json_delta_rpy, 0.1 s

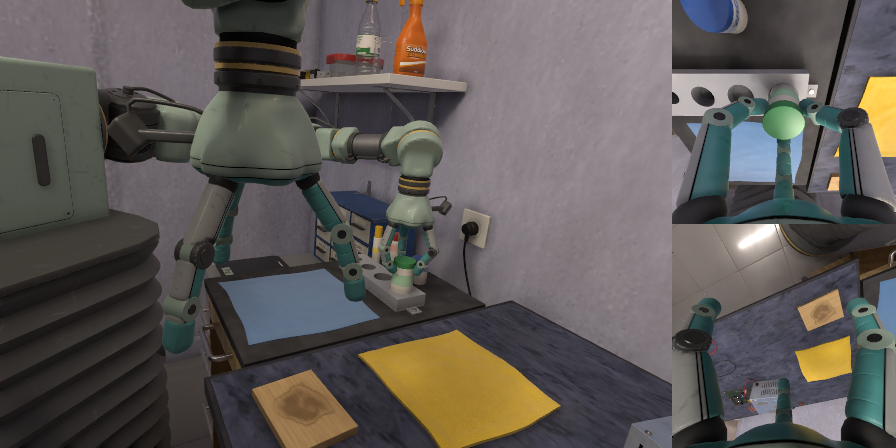R 453 7 386, 0 0 -100, 0 100 0, 142, tips 0 -82 147, 71 41 147, -71 41 147. L 464 499 233, -1 0 -100, 99 -13 -1, 38, tips 0 28 147, 24 -14 147, -21 -13 146. Base. Camera 626 -238 529, -38 88 -28, 91 41 7

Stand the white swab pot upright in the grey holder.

{"left": {"position": {"x": -0.1, "y": -0.1, "z": -1.0}, "grip": 0.16}}
